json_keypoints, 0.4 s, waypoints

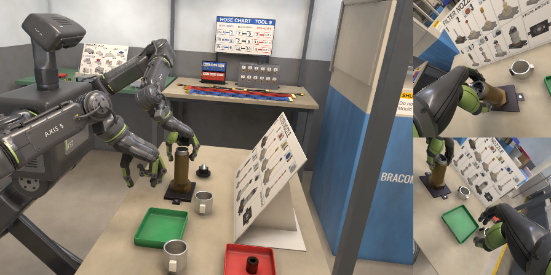R 375 -231 177, 0 0 -100, 92 39 0, 39, tips 14 19 124, 24 74 125, 6 74 125, -10 40 66, -21 39 60. L 430 40 133, 1 -1 -100, -93 -37 -1, 53, tips 15 -13 125, 24 -81 125, 6 -81 125, -10 -40 66, -21 -39 60. Base. Camera 581 -942 572, -7 94 -35, 99 10 6
{"right": {"points": [375.1, -230.2, 297.4, 347.9, -242.1, 177.4, 402.7, -219.2, 177.4], "thumb": [14.4, 19.3, 124.1], "index": [23.8, 73.9, 125.3], "middle": [6.4, 73.5, 125.4], "ring": [-9.8, 40.1, 66.0], "little": [-21.5, 38.8, 59.6]}, "left": {"points": [428.9, 40.9, 252.7, 396.0, 26.2, 132.5, 464.1, 53.5, 133.0], "thumb": [15.4, -12.5, 124.5], "index": [23.7, -80.8, 125.4], "middle": [6.3, -81.1, 125.5], "ring": [-9.6, -40.1, 65.9], "little": [-21.1, -39.3, 59.6]}, "base": [0.0, 0.0, 0.000]}

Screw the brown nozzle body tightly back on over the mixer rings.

{"right": {"points": [375.0, -230.3, 297.1, 347.7, -242.1, 177.0, 402.8, -219.1, 177.1], "thumb": [14.6, 19.0, 124.3], "index": [23.8, 74.0, 125.2], "middle": [6.4, 73.4, 125.5], "ring": [-9.8, 40.0, 66.1], "little": [-21.3, 38.9, 59.7]}, "left": {"points": [429.4, 40.4, 252.2, 422.1, 4.4, 132.2, 438.0, 76.4, 132.2], "thumb": [15.1, -12.0, 124.5], "index": [23.7, -80.9, 125.4], "middle": [6.2, -81.5, 125.5], "ring": [-9.6, -40.0, 65.7], "little": [-21.8, -39.4, 59.1]}, "base": [0.0, -0.1, 0.000]}
